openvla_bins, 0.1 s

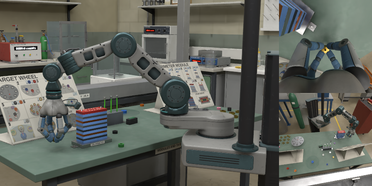R -332 176 1576, -1 99 16, -83 8 -56, 18, tips 0 -19 154, 18 0 154, 0 17 154, -18 0 154. Base. Camera 1342, 1 -99 -16

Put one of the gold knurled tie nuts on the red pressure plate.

127 114 122 128 105 124 4 128 128 128 128 128 128 128 128 128 128 128 128 128 128 128
